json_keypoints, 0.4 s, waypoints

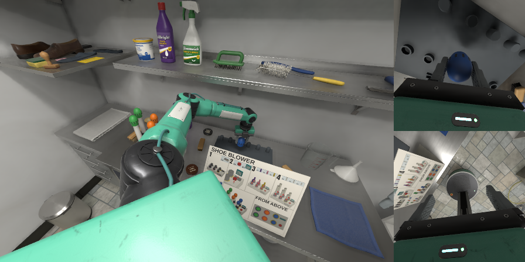R 499 -38 458, 0 0 -100, 0 -100 0, 110. L 628 542 110, 1 1 -100, 86 -51 1, 48. Base. Head 65 40. Camera 93 79 756, 32 69 -65, 91 -42 0
{"right": {"points": [499.4, -38.3, 577.7, 499.2, 26.5, 457.6, 499.2, -103.5, 457.8]}, "left": {"points": [627.1, 541.4, 230.3, 657.6, 524.7, 110.5, 598.9, 559.3, 110.2]}, "base": [0.0, 0.0, 0.000], "head": [1.132, 0.703]}

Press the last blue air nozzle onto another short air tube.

{"right": {"points": [499.9, -37.9, 577.7, 499.6, 26.7, 457.5, 499.6, -103.3, 457.9]}, "left": {"points": [496.8, 613.8, 267.1, 522.8, 600.3, 147.2, 471.3, 627.8, 147.1]}}
